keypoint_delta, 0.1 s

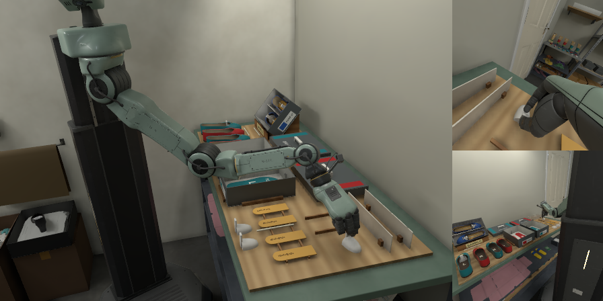R 325 702 899, 24 97 7, 30 0 -95, 4, tips 20 39 148, 21 73 150, 8 52 90, -13 48 80. Base. Camera 767, -3 41 91, 100 7 0

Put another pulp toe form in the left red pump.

R500500500501499496499499504t500502500i500498500m500500500r500500500 B500500500
